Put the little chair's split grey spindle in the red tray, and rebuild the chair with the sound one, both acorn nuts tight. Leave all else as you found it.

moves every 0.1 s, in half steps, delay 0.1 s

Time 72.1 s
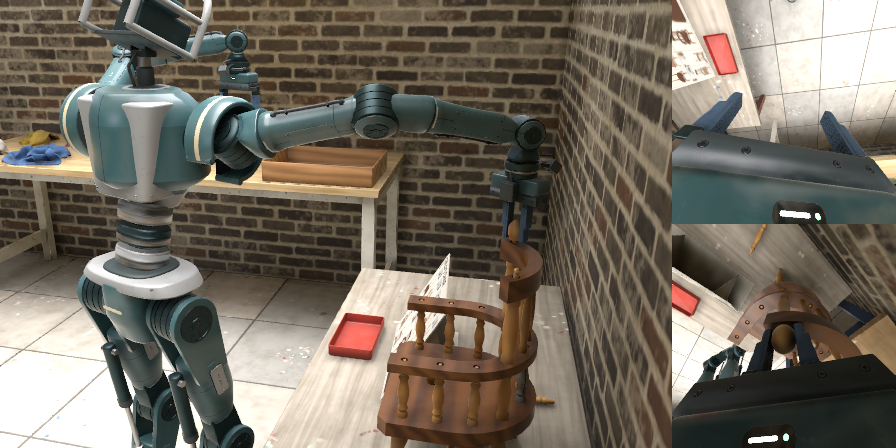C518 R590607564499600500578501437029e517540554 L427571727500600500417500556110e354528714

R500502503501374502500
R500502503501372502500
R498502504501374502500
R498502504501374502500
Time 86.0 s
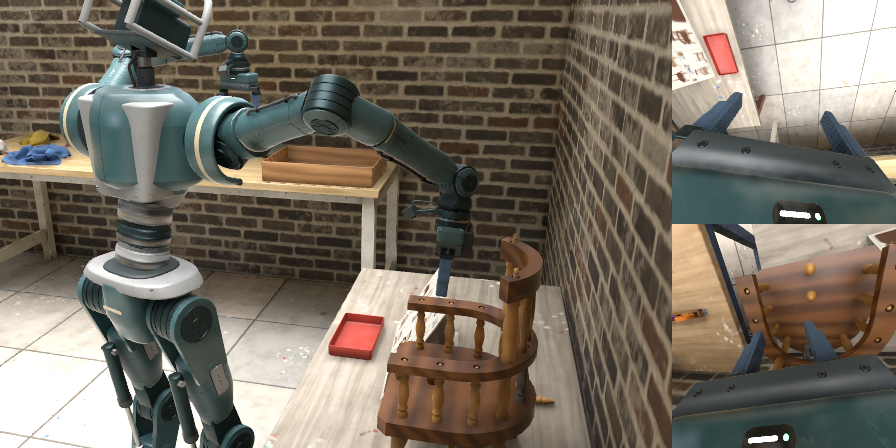C518 R552619539487598485522518596056e494530525 L427571727499600500417500556110e354528714

R522434483503518495500
R514460488502512496500
R506482495
hold
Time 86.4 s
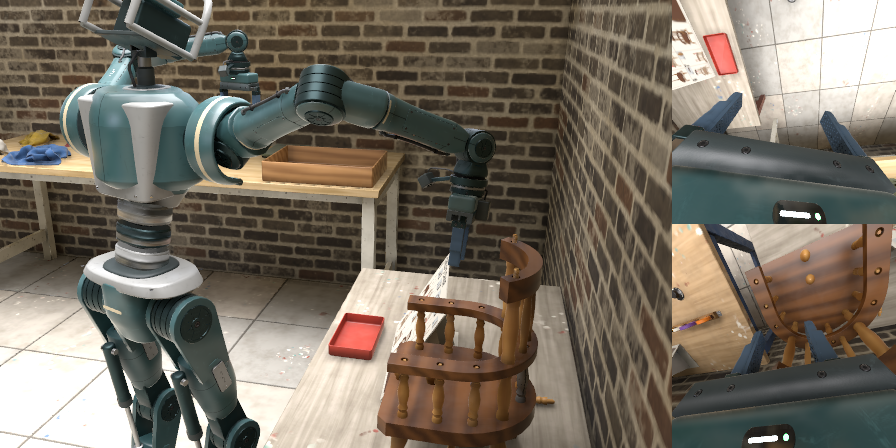C518 R556607536489599488534516593056e492528525 L427571727500600500417500556110e354528714

hold
hold
hold
R500500500 B501500500
B509503503
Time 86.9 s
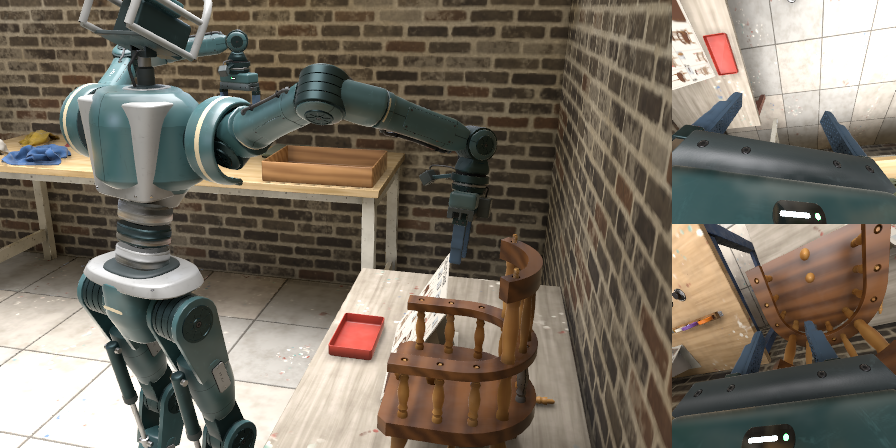C518 R556606536489599487534516593056e493528525 L427571727500600500417500556110e354528714

B523507507
B539511511
B549514513
B550515514
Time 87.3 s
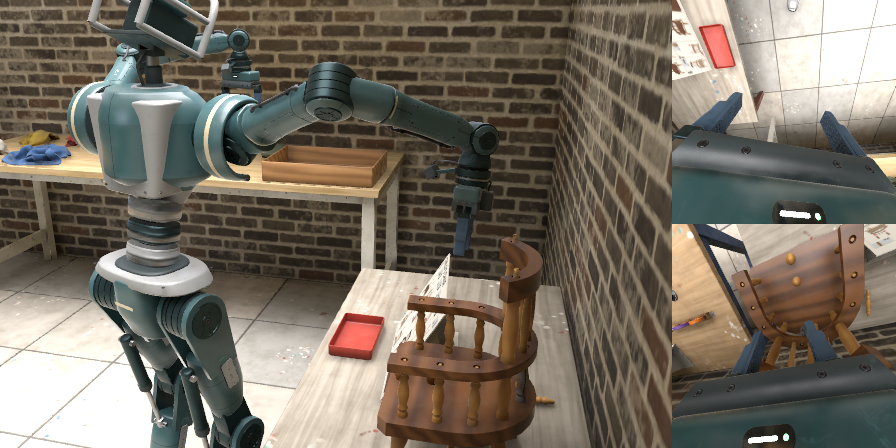C518 R562606554489599487532516594056e499528541 L428571742500600500416500554110e356528726

B543513512
B530509509
B514504504
B508501503
